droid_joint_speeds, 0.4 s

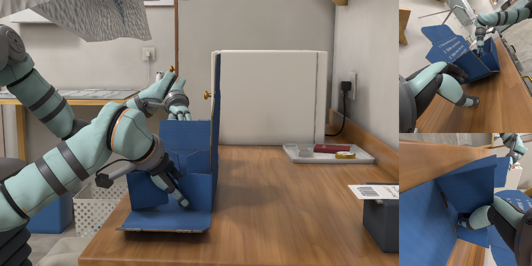R joints 34 15 -8 101 70 -91 -48, 560 -107 17, 60 -1 -80, 2 100 0, 0, tips 14 34 104, 17 45 105, 3 41 104. L joints 33 25 11 95 111 -108 -7, 517 198 67, 5 -43 -90, -45 80 -40, 50, tips 13 -9 104, 18 -71 105, 3 -71 105. Torso joints 232. Base. Camera 645 -1000 298, -7 98 -17, 100 7 0

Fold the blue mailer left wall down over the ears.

[0.00, 0.00, 0.00, 0.00, 0.00, 0.00, 0.00, 1.00, 0.000, 0.000, 0.000, 0.000, 0.000, 0.000, -0.001, 0.003, 0.004, 0.17, -0.20, 0.06, -0.24, 0.32, -0.14, -0.55, 0.37, 0.000, 0.000, 0.000, 0.000, 0.000, 0.000, 0.000, 0.000, 0.000, 0.000, 0.000, 0.000, 0.000]
